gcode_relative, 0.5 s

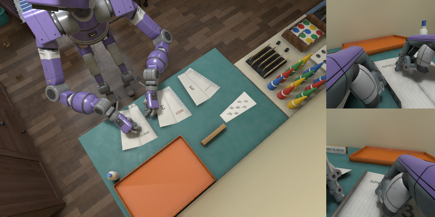R 656 -9 12, 28 54 -80, 95 -2 32, 0, tips 21 44 80, 17 48 124, 6 44 74, -10 40 66. L 611 56 18, 26 -53 -81, -95 1 -31, 0, tips 21 -44 80, 17 -46 124, 6 -43 75, -10 -40 66. Base. Camera 959 -34 1021, -31 18 -93, 48 88 1

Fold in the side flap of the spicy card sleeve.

T1 M100 (index) 0.3 -4.4 -1.4
T2 G91 G1 X0.8 Y-7.7 Z-22.8
T2 M100 (index) -0.9 -2.0 0.4
